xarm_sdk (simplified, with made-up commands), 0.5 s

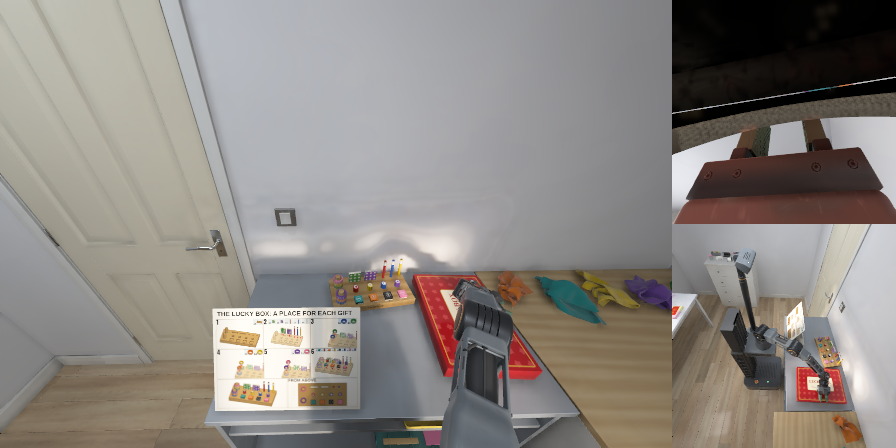R 583 -459 81, -2 -87 -50, 100 -2 0, 40. Base. Camera 30 167 808, 85 1 -53, 1 -100 0
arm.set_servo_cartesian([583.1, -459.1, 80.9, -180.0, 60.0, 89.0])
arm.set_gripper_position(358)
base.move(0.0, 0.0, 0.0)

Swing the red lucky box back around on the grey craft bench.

arm.set_servo_cartesian([613.4, -466.0, 81.2, -179.9, 60.3, 94.4])
arm.set_gripper_position(266)
base.move(0.1, 0.0, 0.0)
